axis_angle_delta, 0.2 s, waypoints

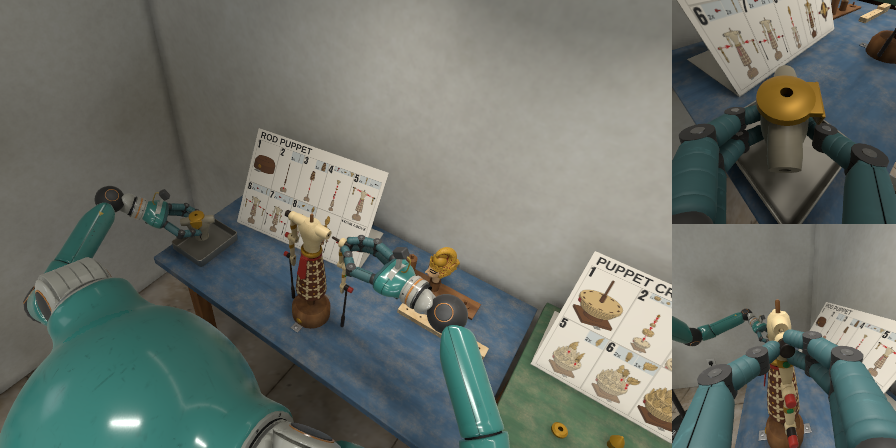R 471 -44 316, 11 99 -1, 99 -11 1, 3, tips 0 -11 145, 12 7 146, -12 10 146. L 458 470 77, 62 -61 -50, -70 -71 -1, 34, tips 0 26 145, 12 -25 146, -12 -24 147. Base. Camera -80 -380 991, 60 41 -69, 60 -80 4

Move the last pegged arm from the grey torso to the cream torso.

right position: 0.0 0.5 0.0; rotation: -0.53 -0.47 -0.71 0.7; gripper: 0.0; thumb: 0.0 1.2 -0.6; index: 0.0 -1.0 -0.5; middle: 0.0 -1.3 -0.6
left position: 0.0 0.0 0.0; gripper: 1.9; thumb: 0.0 -1.6 -0.5; index: 0.0 1.3 -0.4; middle: 0.0 1.1 -0.3
base: 0.0 0.0 0.0
